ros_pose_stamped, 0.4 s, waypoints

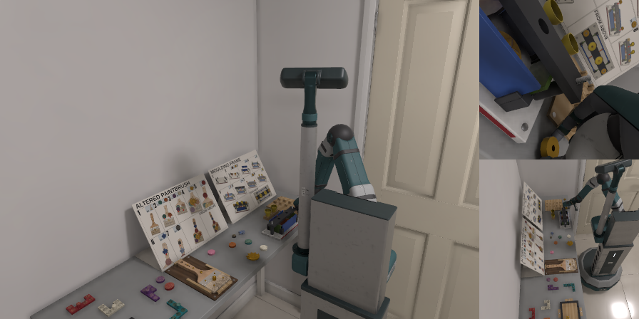R 380 404 16, 36 -7 -93, 21 98 0, 12, tips 15 28 125, 15 66 126, 6 43 75. Base. Camera -1021 -301 870, 74 59 -33, 62 -79 -3
pose: {position: {x: 0.3805, y: 0.4035, z: 0.0156}, orientation: {x: 0.102, y: 0.977, z: -0.018, w: 0.186}}
gripper: {position: 0.0119}
thumb: {thumb_x: 0.0154, thumb_y: 0.0276, thumb_z: 0.1246}
index: {index_x: 0.0154, index_y: 0.0657, index_z: 0.1261}
middle: {middle_x: 0.0064, middle_y: 0.0432, middle_z: 0.0746}
base: {forward: 0.0000, left: 0.0000, turn_left: 0.000}

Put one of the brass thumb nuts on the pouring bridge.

pose: {position: {x: 0.3778, y: 0.4040, z: 0.0332}, orientation: {x: 0.100, y: 0.977, z: -0.019, w: 0.186}}
gripper: {position: 0.0000}
thumb: {thumb_x: 0.0153, thumb_y: 0.0364, thumb_z: 0.1226}
index: {index_x: 0.0162, index_y: 0.0561, index_z: 0.1235}
middle: {middle_x: 0.0064, middle_y: 0.0432, middle_z: 0.0716}
base: {forward: -0.0003, left: 0.0000, turn_left: 0.000}
